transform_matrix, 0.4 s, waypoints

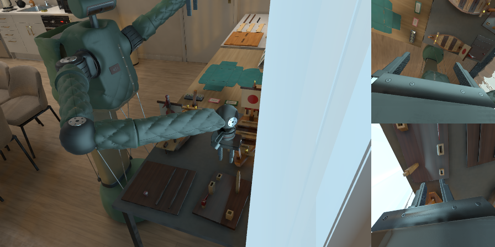R 840 -297 164, 0 -1 -100, -100 0 0, 33. L 523 196 623, 0 0 -100, 14 -99 0, 110. Camera 1042 -1044 907, -36 73 -58, 92 39 -8
right matrix: 0.002 -1.000 0.004 0.840 -1.000 -0.002 -0.012 -0.297 0.012 -0.004 -1.000 0.164; gripper: 0.033
left matrix: 0.991 0.137 -0.002 0.523 0.137 -0.991 0.002 0.196 -0.002 -0.002 -1.000 0.623; gripper: 0.110

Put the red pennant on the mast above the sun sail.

right matrix: -0.048 -0.999 -0.001 0.799 -0.999 0.048 0.000 -0.437 0.000 0.001 -1.000 0.106
left matrix: 0.991 0.137 -0.002 0.523 0.137 -0.991 0.003 0.195 -0.002 -0.003 -1.000 0.623
